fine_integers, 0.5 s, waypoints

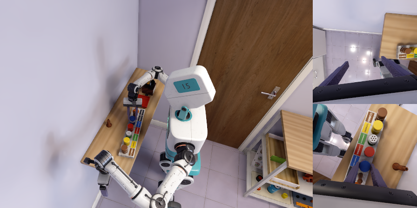R 394 -159 93, -2 24 -97, 99 10 0, 42. L 441 370 234, 0 0 -100, 0 -100 0, 128. Base. Camera 258 752 1335, -2 -65 -76, -99 -7 9
39404,-15856,9286,-19804,-21919,-2430,4189,44065,36962,23433,31405,34,2,12800,0,0,0

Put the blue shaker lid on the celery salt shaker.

39384,-15854,7898,-19883,-21825,-2408,5889,44080,36992,23477,31407,40,1,12800,1,2,0
